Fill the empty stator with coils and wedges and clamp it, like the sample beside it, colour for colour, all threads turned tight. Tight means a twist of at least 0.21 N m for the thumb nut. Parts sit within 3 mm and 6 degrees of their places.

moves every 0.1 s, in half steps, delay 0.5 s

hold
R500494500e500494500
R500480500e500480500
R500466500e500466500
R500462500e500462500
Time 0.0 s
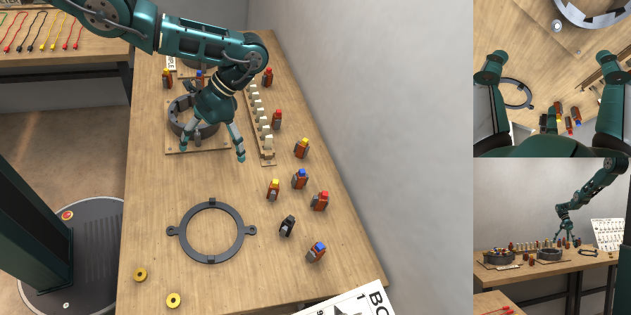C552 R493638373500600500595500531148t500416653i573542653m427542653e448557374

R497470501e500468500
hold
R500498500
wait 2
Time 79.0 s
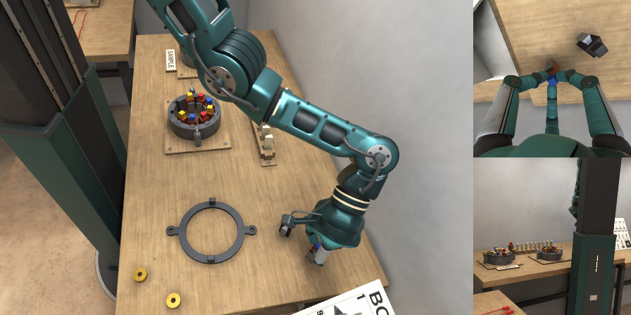C552 R549646307500600500546500589016t500484652i514508653m485508653e500567348

R499430502
R496422507t500516491i481489488m521487486
R489426514500498500500t500519489i478487484m525485482
R476442532500494500500t500521487i476486482m528483479
R462458552500492500500t500522486i476486481m529483477
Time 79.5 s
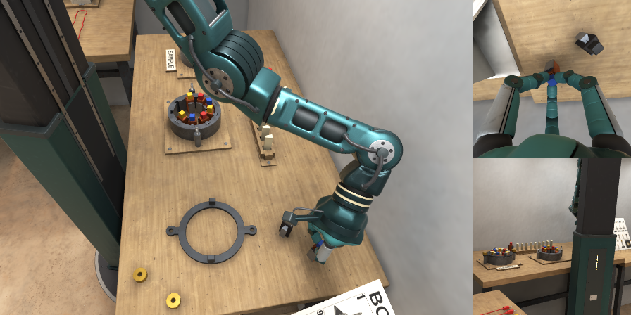C552 R550640307500600500546500589011t500486651i511506651m487507651e498569349

R442476577500488500500i477487483m528483478
R427488594500482500500t500521487i478487483m528483478
R417494607502478501500m528483478
R414494612502474501500
R416494617500468500500m528482478
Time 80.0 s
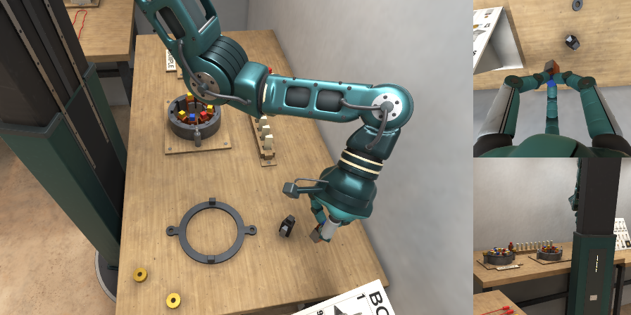C552 R545623313500600499543500590009t500486651i509505650m488507651e491574354

R421496620500462500500m528482478
R453498626500452500500m528482478
R483500632502442501500m528482478
R498500639503436502500m528482478
R496502642503434502500m528482478
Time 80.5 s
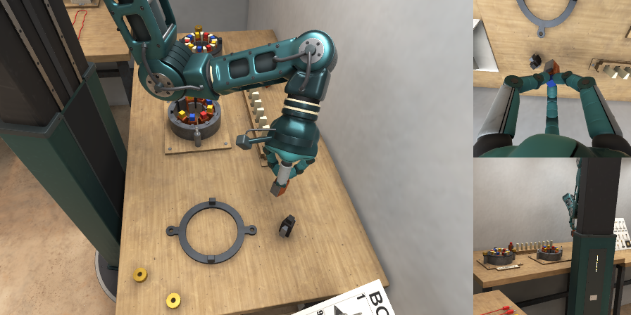C552 R524621341501600499522501597009t500487651i509505650m488507651e465584367

R483504644502432501500m528482478
R467504641502432501500m528481478
R445502635503432502500i479488484m527481478
R427502626504432500500m527481477
R405504608504430500500t499522487m527481477
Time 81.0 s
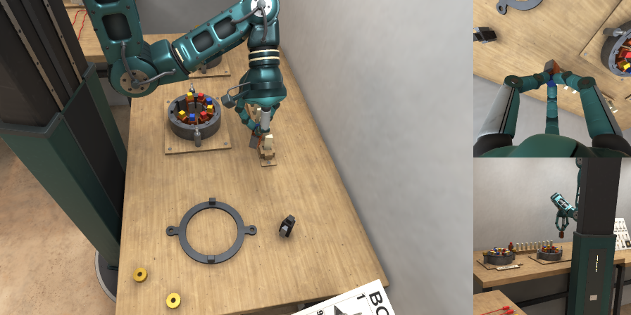C552 R516621375500600499472501596009t500487651i509505650m488507651e454585369

R387506586502430501500t499522487m527481477
R376504563502432501500t499522486m527481477
R373504540503434502500t499522486m527480477
R385504520502440504500t499522486m527480477
R405504506502450504500t499522486m527480477
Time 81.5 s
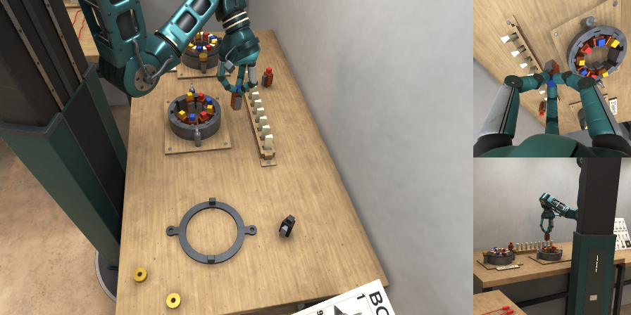C552 R500622408500600499421501562008t500487651i509505650m488507651e452585368

R436504499502466504500t499522486m527480477
R462502498501480503500t499522486m527480476
R484502500502490501500t499522486m528480476
R495500501t499522486m528479476
Rt499523486m528479476
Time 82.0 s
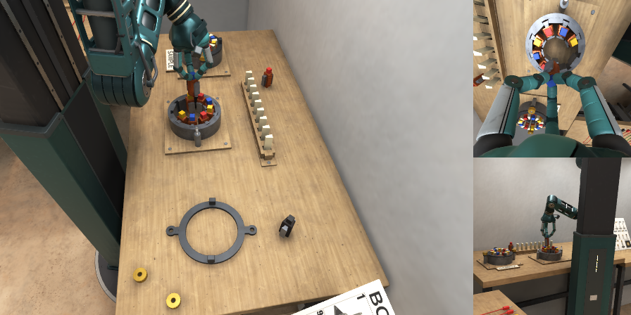C552 R470623417501600499401501511008t500487651i509505650m488507651e452584357

Rt499523486m528479476
Rt499523486m528479476
Rt499523486i479488485m528479476
Rt499523486m528479476
Rt499523486m528479476
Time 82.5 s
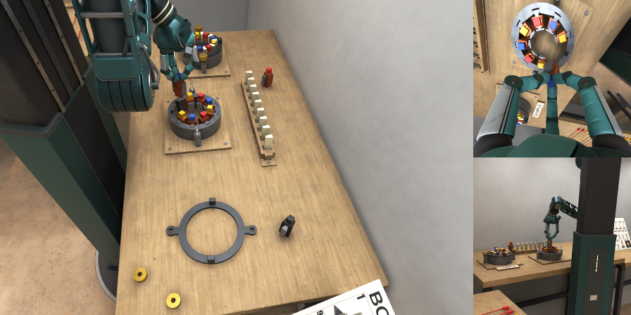C552 R465623417500600500400500501008t500487651i509505650m488507651e454584354

Rt499522486i480489486m527479476
R500500500t499522486m527479476
R498502499503498499500t499522486m527479476
R498506496505498499500t499523486m528479476
R498510496507498497500t499523485m528478475
R498516496507498497500t499523485m528478475
R498524496505498499500t499523485m528478475
R499528497t499523485m528478475
R500526500t499523485m528478474
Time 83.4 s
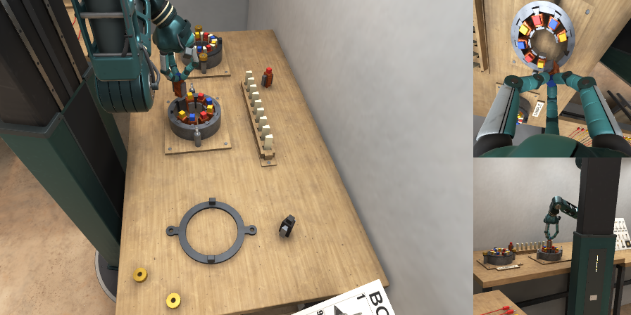C552 R465624417501600502400501500008t500487651i509505650m488507651e454583352

R500524500t499523485m528478474
R500520500t499523485m528478474
R500516500t499524485m528478474
R500514500t499524485m529477474
R500520500t499524485m529477474
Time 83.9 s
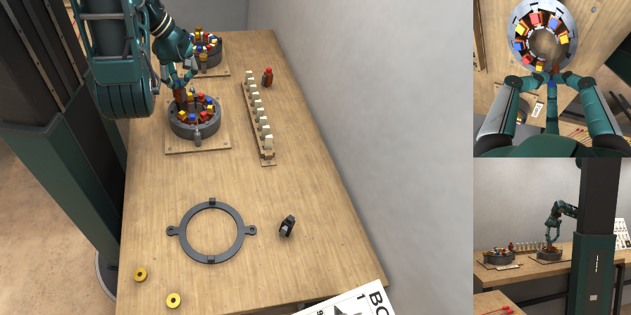C552 R465630416502600505400502499008t500487650i509505650m488507651e455582348

R500526500499500497500t499524485i481489487m528477474
R500530500t499523485m528477474
R500532500499500497500t499523485m528478474
R500532500t499524484i482490487m528477474
R500526500t499524485m528477474
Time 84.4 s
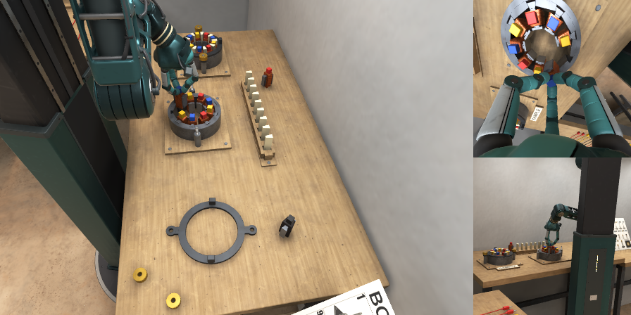C552 R465636416502600505400502499008t500487650i509505650m488507651e455582348

R500514500t499524484m529477473
Rt499523485i482490488m528477474
Rt499524485i482490488m528477474
Rt498524484i481489487m529477472
R500504500t499519489i485492491m524483481
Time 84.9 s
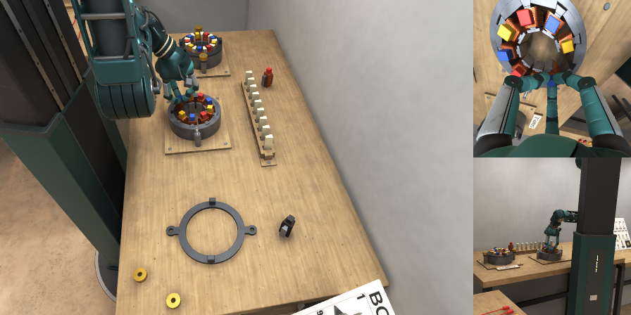C552 R465643416504600505400504499008t500487650i509505650m488507651e456582348

Rt500507497i495497498m509493495
Rt500499500i501500500m500500501
Rt500499500m499501500
Rt500499500i502501500m499501500
Rt500499500
Rt500499499
Ri502501501m500500499
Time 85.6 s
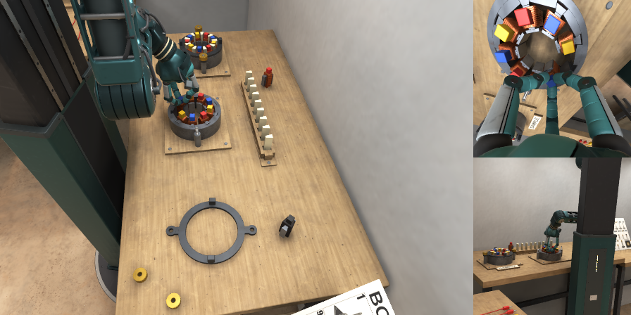C552 R465644416504600505400504499010t500485651i509505650m487508651e456582348

R500500500t500500499
R500490500
R500476500i502501501
R503462502t500501500
R509458508t500499500i502501500m498501500
R522466518498498499500t500497501i505503501m497502501
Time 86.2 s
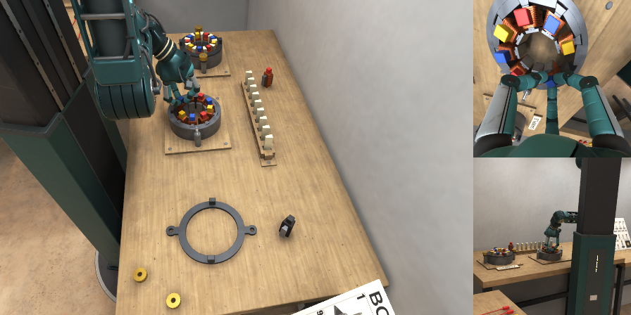C552 R465644416504600505400504499014t500483650i510506649m485509651e456583348

R538478530497498501500t500496502i506503502
R561486546499494502500t500496502i505503502m497502502
R581490556499490502500m498501501
R598492561497484501500i502501501
R608494565498476499500
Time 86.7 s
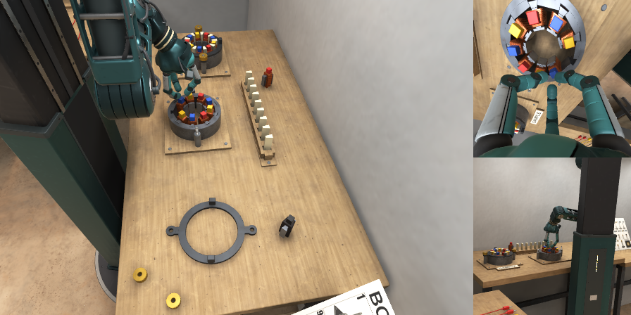C552 R467636418504600504400504499018t500482650i513508650m484509651e455583350

R611496567498472499500
R610498569498468499500
R610502573498466499500
R610504573500464500500
R607506571500462500500m499500500
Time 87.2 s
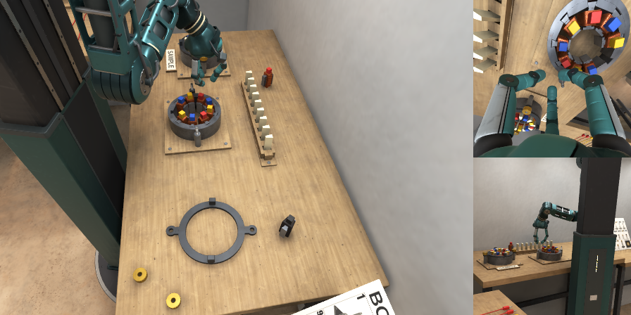C552 R486633430501600503401502489026t500478652i518511652m481511652e451585362

R598506566498464499500
R581506556498468499500
R565506544500474500500
R543506530500482500500
R526502518501490498500
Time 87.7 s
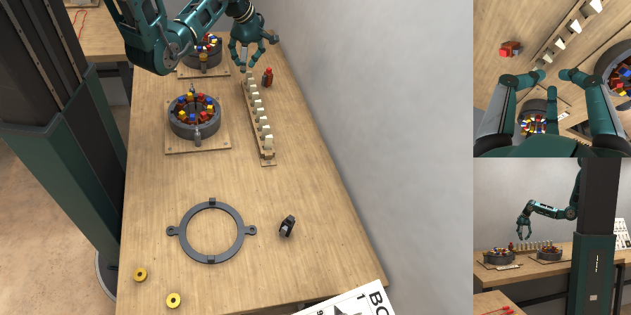C552 R515634449500600501408500460026t500478652i519511653m481511652e461583384

R509500508
hold
hold
hold
hold
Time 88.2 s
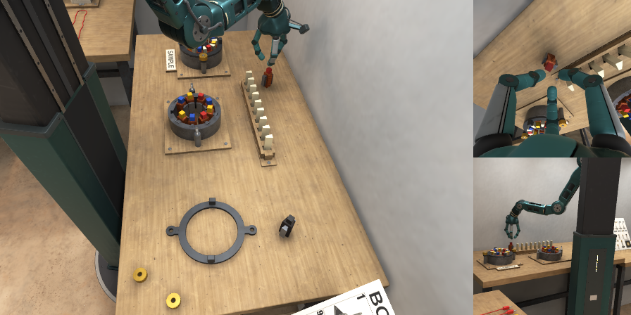C552 R533635461500600499420499440027t500478652i519511653m481511652e477576399

R500506500
R500514500500502500500
R501524498499506502500
R501532498502508501500
R501536498502506501500
R498536499500504500500t500503500i497498500m502499500
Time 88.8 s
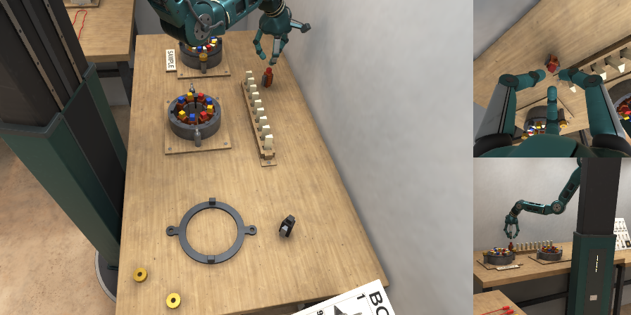C552 R533635461500600500420500440027t500478652i519511653m481511652e477576399

R500526500t500505500i495497500m504498500
R500516500t500505500
R500508500t500505500i495497500m504498500
Rt500504500m504498500
Rt500500499i499499500m504498500
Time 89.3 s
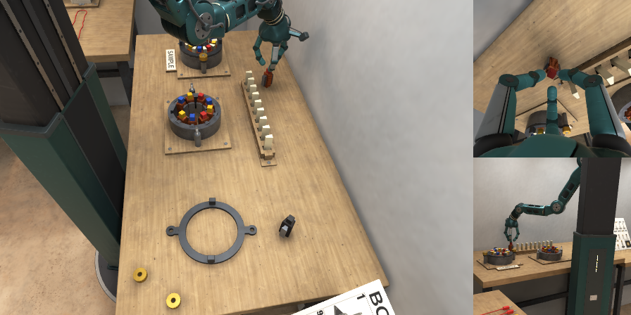C552 R533643461499600500418499443027t500478652i519511653m481511652e478575400

Rt500510495i486492492m512493493
R500498500t500516491i479488485m519489487
R500486500t500514493i481489488m516491489
R502470501m515491491
R502450501m516491490
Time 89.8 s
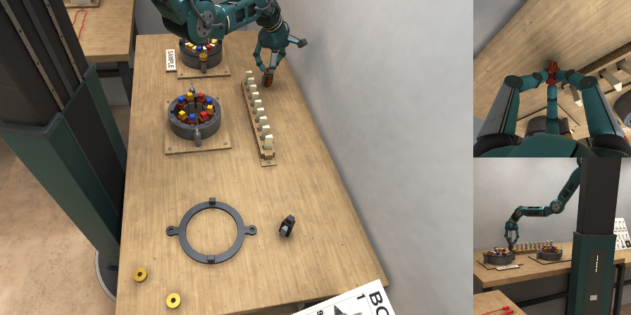C552 R533646461500600500417500444016t500484653i514508653m485509652e478575401

R501434498t500513493
R496426495t500516492i480488487m519489488
R489426491500502500500t500518490i477487484m521488485
R474438482500508500500t500520489i475486482m524486483
R456450469499514502500t500519489
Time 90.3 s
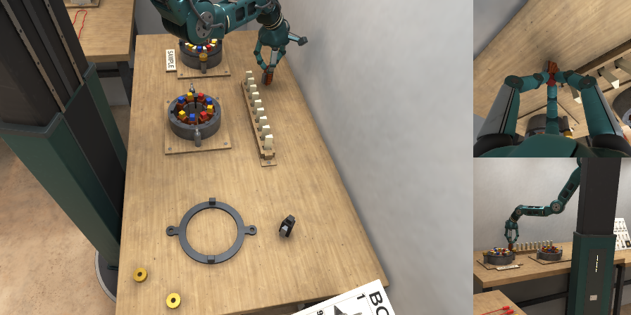C552 R533642461500600500417500444012t500486651i512507652m487507651e478575400

R434470451499520502500
R416484438500524500500m523487484
R402492427500526500500
R394492420499528502500t500518490i476487483
R391496418499528502500
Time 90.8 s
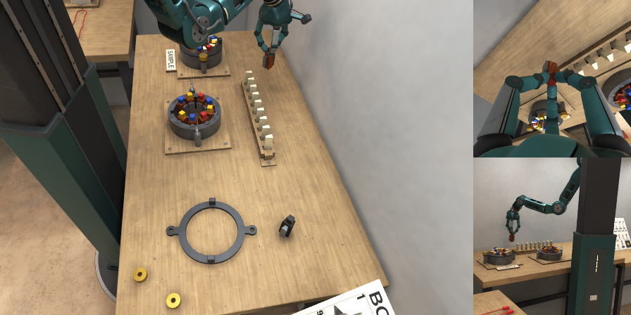C552 R530625458500600500415500447011t500487651i512507652m487507651e473578396

R391498418497526501500
R390502420497524501500
R388504423499520502500
R392508423499514502500
R398508425499508502500
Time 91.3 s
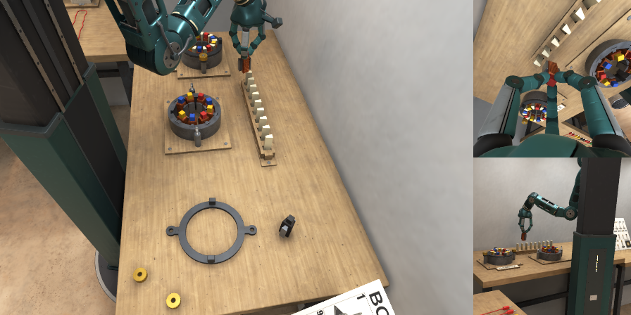C552 R506621440500600501405500468011t500487651i512507652m487507651e457585377

R414508434
R434506446499498502500i476487484m522487485
R456506464
R473504479
R487502490499498502500
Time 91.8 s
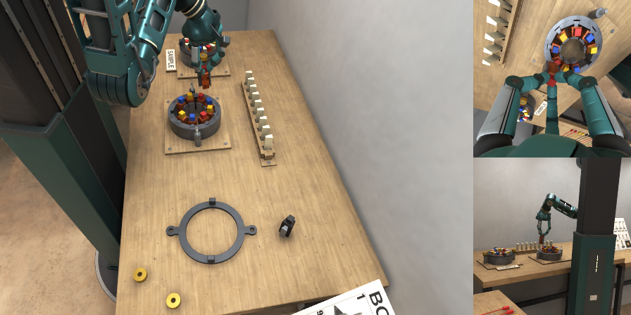C552 R477621419500600500401500485011t500487651i512507652m487507651e451583352

R495500497i476488484
Ri476488484m522488485
Ri477488484
Ri477488484
Ri477488484
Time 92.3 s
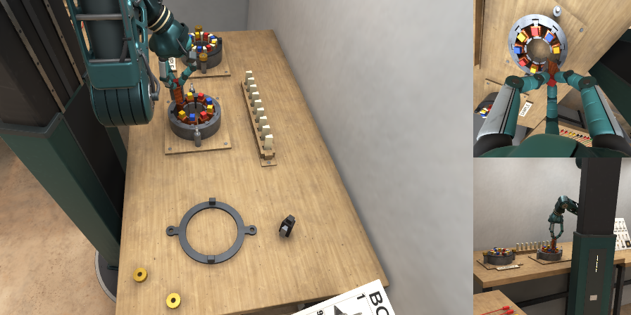C552 R464623408500600500401500484011t500487651i512507652m487507651e457581342

Rt500517490i477488484
Ri477488484
R500500500i476489484
R500504500499498502500i476488484m522488485
R502510501497496505500i476489484m522488485
R502516501497494505500t500518490i476489484m522488485
R502524501498496503500i476489484m522488485
R501530498498498503500i476489484m522488485
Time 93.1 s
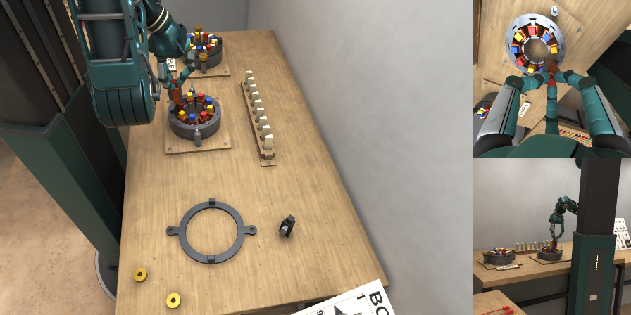C552 R463623408499600500401499484011t500487651i512507652m487507651e457581342

R500530500i476489484m522488485
R500526500i476489484m522488485
R500522500i476489485
R500518500t500517490i476489485m522488486
R500514500i476490485m522488486
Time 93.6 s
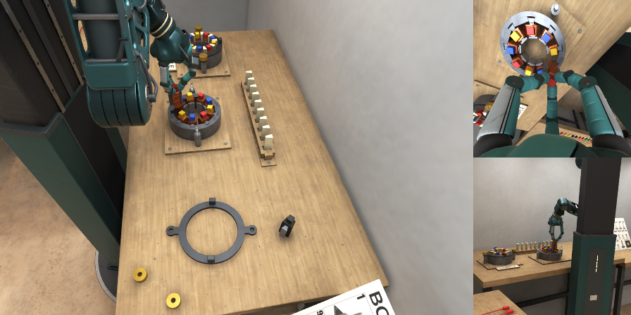C552 R464628408496600497402495480011t500487651i512507652m487507651e455581342

R500518500501500498500i476490485m522488486
R500526500i477490485m522488486
R498532499500500496500i477490485m522489486
R498534499i477490485m522489486
R500532500i477490485m522489486
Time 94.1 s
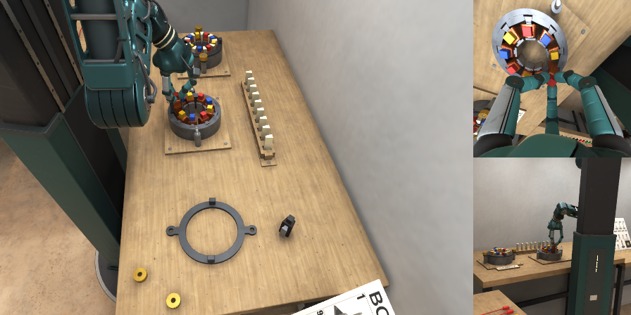C552 R464634409495600498402495480011t500487651i511507652m487507651e455580341

R503526499i477491485m522489486
R501514498i477491485m522489486
Ri477491485m521489486
Ri476491485m522489486
Ri476491485m522489486
